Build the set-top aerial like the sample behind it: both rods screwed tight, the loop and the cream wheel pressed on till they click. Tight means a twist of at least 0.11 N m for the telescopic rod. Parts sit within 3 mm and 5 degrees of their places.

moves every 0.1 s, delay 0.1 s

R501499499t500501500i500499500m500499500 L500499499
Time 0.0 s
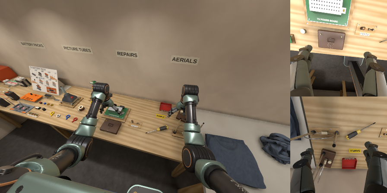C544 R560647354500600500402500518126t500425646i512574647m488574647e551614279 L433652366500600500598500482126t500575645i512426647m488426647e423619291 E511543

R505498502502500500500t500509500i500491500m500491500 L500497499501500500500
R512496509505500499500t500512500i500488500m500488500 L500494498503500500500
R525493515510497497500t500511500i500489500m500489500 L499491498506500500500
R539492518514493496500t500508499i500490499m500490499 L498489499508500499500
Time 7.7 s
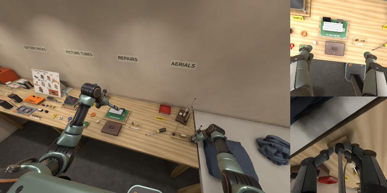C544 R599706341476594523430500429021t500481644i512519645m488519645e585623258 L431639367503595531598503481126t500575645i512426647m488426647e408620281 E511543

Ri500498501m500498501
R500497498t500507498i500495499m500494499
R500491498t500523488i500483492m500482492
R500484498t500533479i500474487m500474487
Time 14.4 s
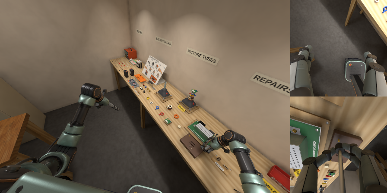C544 R608693320474595516439497421013t500485643i512516645m488516645e596625237 L431639367503595531598503481126t500575645i512426647m488426647e409620281 E511543

R501510499
R500512499501500500500
R500510499
R500509499
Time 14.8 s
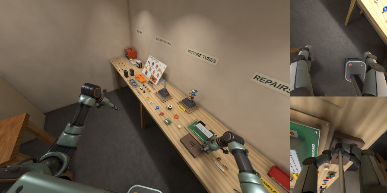C544 R608698320474595517439497421013t500485643i512516645m488516645e595625237 L431639367503595531598503481126t500575645i512426647m488426647e408620281 E511543

R500507500
R499504499
hold
hold
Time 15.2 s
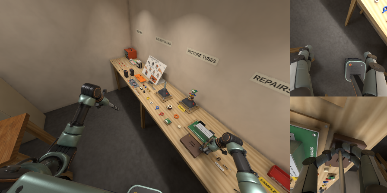C544 R608700320474595517439498421013t500485643i512516645m488516645e594625238 L431639367503595531598503481126t500575645i512426647m488426647e409620281 E511543

R500500499500513500500
R500500498500527500500
R499500497500539500500
R499500497500546500500
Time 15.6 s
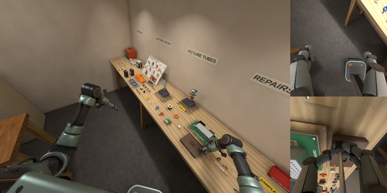C544 R609700320481595524417498444013t500485643i512516645m488516645e594627233 L431639367503595531598503481126t500575645i512426647m488426647e409620281 E511543

R499500498500549500500
R498500498500550500500
R498500498500550500500
R498500499500551500500
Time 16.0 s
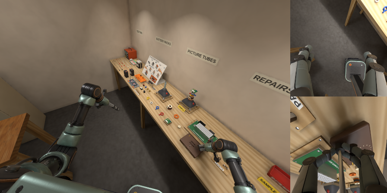C544 R608700320501595530401498510013t500486643i512516645m488516645e588630226 L431639367503595531598503481126t500575645i512426647m488426647e409620282 E511543

R497500499500553500500
R497500500501554500500
R497500500501557500500
R498500501500558500500
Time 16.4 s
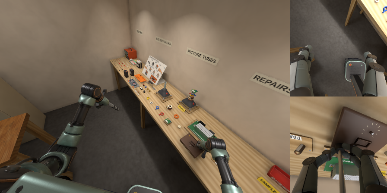C544 R608700319522595521436497577013t500485643i512516645m488516645e577633230 L431639367503595531598503481126t500575645i512426647m488426647e409620282 E511543

R498500501500557500500
R498500501500557500500
R499500502500557500500
R499499502500557500500
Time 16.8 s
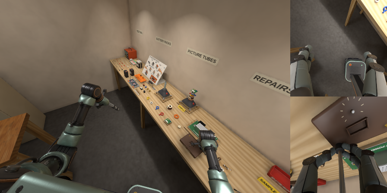C544 R607700319530595498512498599013t500485643i512516645m488516645e572632244 L431639367503595531598503481126t500575645i512426647m488426647e409620281 E511543

R500499502501558500500
R500500502501558500500
R501499502500557500500
R501499502500558500500t500528485
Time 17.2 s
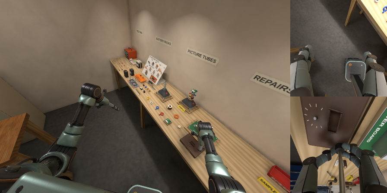C544 R607700320519595477581498559013t500485643i512516645m488516645e575626259 L431639367503595531598503481126t500575645i512426647m488426647e409620281 E511543

R502500501500558500500
R502499501501558499500
R502499500501558499500
R502499500500557500500
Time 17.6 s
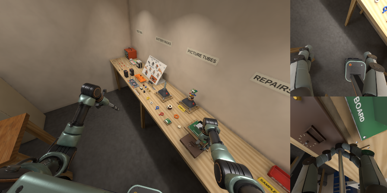C544 R607700320496595470598498480013t500486643i512516645m488516645e583618267 L431639367503595531598503481126t500575645i512426647m488426647e408620281 E511543

R503500499500556500500
R502500498500557499500
R502500498500557499500
R502500497500557500500t500527486i500475488
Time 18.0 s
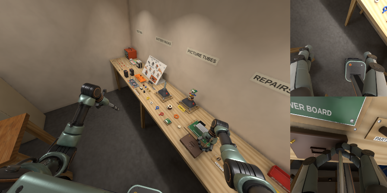C544 R608700321476595482554498416013t500486643i512516645m488516645e590618263 L431639367503595531598503481126t500575645i512426647m488426647e408620281 E511543

R502500497500555500500
R501500497500546500500
R500500498500532500500
R500500499500517500500m500475487
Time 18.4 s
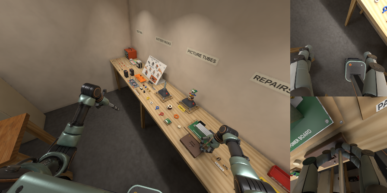C544 R608700321469595500492498400013t500485643i512516645m488516645e593622252 L431639367503595531598503481126t500575645i512426647m488426647e408620281 E511543

R499500499500506500500
Rt500526486
hold
Rt500518492i500483493m500483493
R499500499500498500500t500504499i500496499m500496499
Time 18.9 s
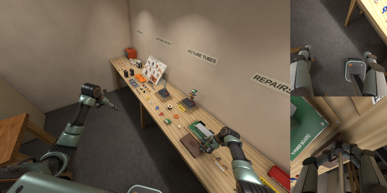C544 R608700321469595502486498401013t500485643i512516645m488516645e594622250 L431639367503595531598503481126t500575645i512426647m488426647e409620281 E511543

R499500499500497500500t500499500i500501500m500501500
R499500500500495500500t500498500i500502500m500502500
R499500500500491500500t500497500i500503500m500503500
R499499500500482500500t500497500i500503500m500503500
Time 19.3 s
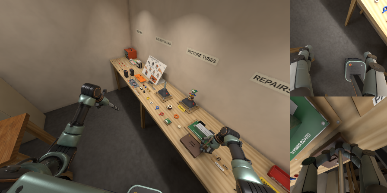C544 R608700321469595501491498400019t500483644i512519646m488519646e593622252 L431639367503595531598503481126t500575645i512426647m488426647e409620281 E511543

R499499500500471500500t500497500
R499499501500458501500t500497500i500502500m500502500
R498499501500449501500t500496501i500502500m500502500
R497498501500444501500t500496501m500502500
